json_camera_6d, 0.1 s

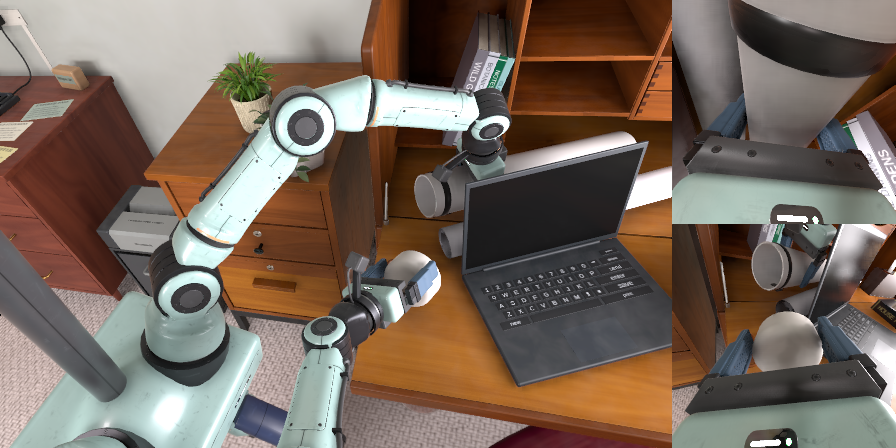R 123 80 763, 60 -41 68, 74 -2 -67, 90. L 290 -78 896, 21 44 87, -33 -81 49, 88. Camera 726, -12 -68 -73
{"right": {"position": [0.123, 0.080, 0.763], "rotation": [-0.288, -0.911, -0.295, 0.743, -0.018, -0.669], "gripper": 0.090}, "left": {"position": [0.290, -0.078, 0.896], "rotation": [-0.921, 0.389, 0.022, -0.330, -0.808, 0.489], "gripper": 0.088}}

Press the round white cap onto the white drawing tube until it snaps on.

{"right": {"position": [0.115, 0.055, 0.783], "rotation": [-0.200, -0.890, -0.410, 0.670, 0.181, -0.720], "gripper": 0.080}, "left": {"position": [0.289, -0.079, 0.896], "rotation": [-0.920, 0.392, 0.024, -0.331, -0.808, 0.488], "gripper": 0.078}}
